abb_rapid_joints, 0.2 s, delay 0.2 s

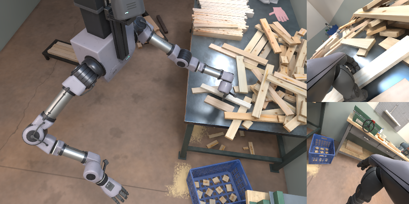R joints -40 66 109 27 -26 41, 359 -506 861, 0 0 -100, 100 0 0, 96, tips 15 -12 123, 26 105 124, 5 106 125, -16 106 122, -40 102 103. L joints 51 14 28 151 74 -94, 631 427 829, 0 0 -100, -1 -100 0, 58, tips 15 -10 125, 24 -84 126, 5 -83 125, -14 -84 122, -36 -84 110. Torso joints 509. Base. Camera 692 -638 2119, -31 48 -82, 85 52 -2
T_ROB_R: MoveAbsJ [-40.2,66.2,108.6,27.3,-26.4,40.8], vmax, fine, tool0;
T_ROB_R: g_MoveTo 96.0;
T_ROB_R: Set_thumb [15.0,-12.0,123.1];
T_ROB_R: Set_index [25.9,105.4,124.4];
T_ROB_R: Set_middle [5.0,106.3,125.3];
T_ROB_R: Set_ring [-16.1,106.2,121.7];
T_ROB_R: Set_little [-39.7,102.0,103.2];
T_ROB_L: MoveAbsJ [51.4,13.7,27.6,151.0,74.2,-94.2], vmax, fine, tool0;
T_ROB_L: g_MoveTo 58.0;
T_ROB_L: Set_thumb [15.2,-10.4,124.5];
T_ROB_L: Set_index [23.8,-83.7,125.5];
T_ROB_L: Set_middle [5.0,-83.1,125.3];
T_ROB_L: Set_ring [-14.1,-83.8,121.7];
T_ROB_L: Set_little [-35.8,-83.8,109.6];
Set_torso [508.6];
Set_base [0.0,0.0,0.0];

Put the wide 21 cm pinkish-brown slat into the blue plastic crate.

T_ROB_L: MoveAbsJ [51.3,13.7,27.7,151.0,74.2,-94.2], vmax, fine, tool0;
T_ROB_L: g_MoveTo 40.8;
T_ROB_L: Set_thumb [15.3,-20.3,124.5];
T_ROB_L: Set_index [22.7,-73.6,125.5];
T_ROB_L: Set_middle [5.0,-72.9,125.4];
T_ROB_L: Set_ring [-13.0,-73.6,121.7];
T_ROB_L: Set_little [-33.6,-74.9,109.6];
Set_base [0.1,0.2,0.0];
